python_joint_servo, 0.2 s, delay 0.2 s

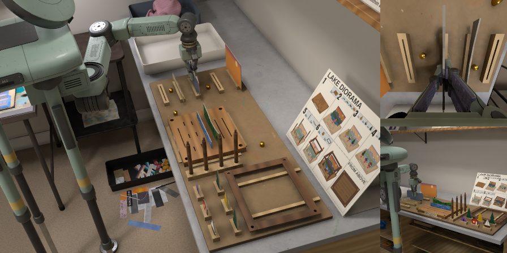R joints -73 99 81 107 79 95 63, 676 153 92, 0 0 -100, -99 14 0, 2. Torso joints 617. Base. Camera 117 -1370 1126, 25 73 -63, 92 -39 -9
arm.servo_j([-1.275, 1.727, 1.421, 1.863, 1.379, 1.667, 1.102])
arm.gripper.move(0.002)
torso.move(0.617)
base.move(0.000, 0.000, 0.000)

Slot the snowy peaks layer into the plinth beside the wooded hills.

arm.servo_j([-1.254, 1.759, 1.386, 1.860, 1.338, 1.691, 1.074])
arm.gripper.move(0.000)
